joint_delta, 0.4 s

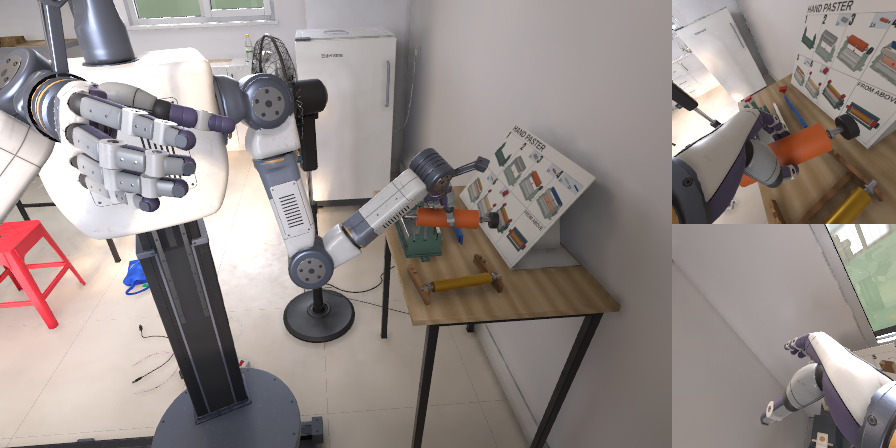R joints 70 13 -50 133 13 -90 125, 473 84 581, 42 88 -22, 91 -38 19, 96, tips 15 -12 123, 21 106 124, 4 106 125, -13 107 122, -28 104 102. L joints 11 4 74 120 -43 -94 64, 123 655 162, 11 29 -95, 87 -49 -5, 42, tips 15 -18 124, 23 -75 126, 6 -75 125, -10 -41 57, -22 -41 52. Torso joints 752. Camera 798 62 685, -78 32 -53, 40 92 -3

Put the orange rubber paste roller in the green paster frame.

R499501500502500500500500 L409501586564723527334485t504465489i498519496m500517494r499498499l500499499
